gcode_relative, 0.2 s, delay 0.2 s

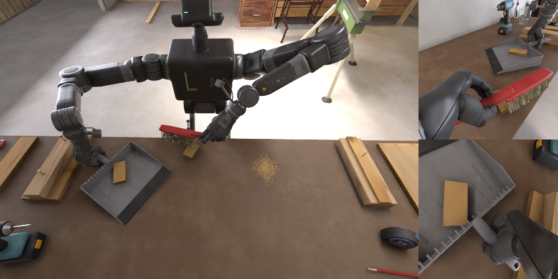R 435 -389 32, -46 15 -87, 83 -26 -49, 0, tips 15 41 122, 23 56 123, 6 49 120, -10 44 55, -22 42 51. L 366 26 99, -19 -49 -85, -90 44 -5, 17, tips 16 -34 123, 23 -67 126, 6 -64 125, -10 -43 56, -22 -42 51. Camera 860 79 694, -62 -5 -78, -4 100 -3

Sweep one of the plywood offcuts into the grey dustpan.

T1 G91 G1 X0.1 Y0.0 Z0.5
T2 G91 G1 X-4.2 Y-14.7 Z0.2 A-0.3 B-0.2 C-0.9 S1.7
